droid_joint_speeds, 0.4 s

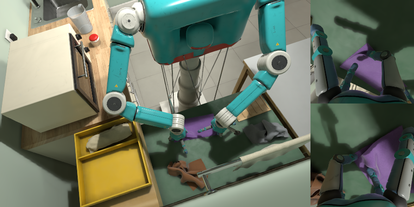R joints 45 38 -83 90 55 -65 -30, 367 -194 769, -1 1 -100, -14 99 1, 34, tips 0 -24 123, 96 0 109, 0 24 123, -94 0 110. L joints 56 6 -83 59 68 -72 -119, 383 16 782, -14 2 -99, 99 -8 -14, 34, tips 0 24 123, 95 0 109, 0 -24 123, -96 0 109. Torso joints 574. Base. Camera 670 -264 1773, -48 0 -88, 25 96 -14

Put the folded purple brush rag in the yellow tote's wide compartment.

[0.02, 0.05, 0.02, 0.09, 0.02, -0.05, 0.02, 0.73, 0.000, 0.000, 0.000, 0.000, 0.000, 0.000, 0.000, 0.000, 0.000, 0.000, 0.000, 0.000, 0.03, -0.09, 0.05, -0.28, 0.06, 0.03, -0.20, 0.73, 0.000, 0.000, 0.000, 0.000, 0.000, 0.000, 0.000, 0.000, 0.000, 0.000, 0.000, 0.000, 0.000, 0.000, 0.000, 0.000]
